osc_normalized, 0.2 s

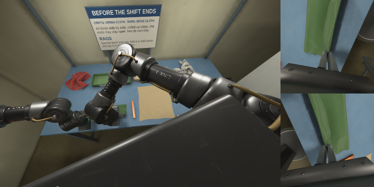R 375 31 37, 30 -9 -95, 91 -29 31, 7. L 418 195 37, 30 -10 -95, -91 28 -32, 7. Base. Head -23 57. Camera 114 -26 669, 50 -21 -84, -39 -92 0

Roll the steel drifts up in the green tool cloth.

[-0.024, 0.010, -0.063, -0.015, -0.032, -0.001, 0.89, -0.025, 0.004, -0.060, 0.003, -0.026, 0.000, 0.90, 0.000, 0.000, 0.000, 0.000, 0.000]
